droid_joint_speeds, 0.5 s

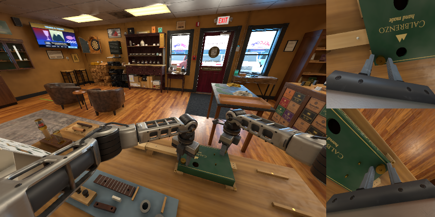R joints 79 23 -87 46 -96 83 -29, 596 -224 64, 0 0 -100, 80 -60 0, 35. L joints 74 5 -82 65 -107 89 30, 498 -14 65, -1 -1 -100, -49 -87 1, 35. Torso joints 471. Base. Camera 130 17 515, 88 16 -44, 18 -98 0

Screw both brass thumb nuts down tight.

[0.01, 0.01, -0.03, 0.02, 0.03, -0.02, -2.07, 0.68, -0.08, -0.02, 0.14, -0.01, -0.13, 0.08, 2.05, 0.68, 0.000, 0.000, 0.000, 0.000]
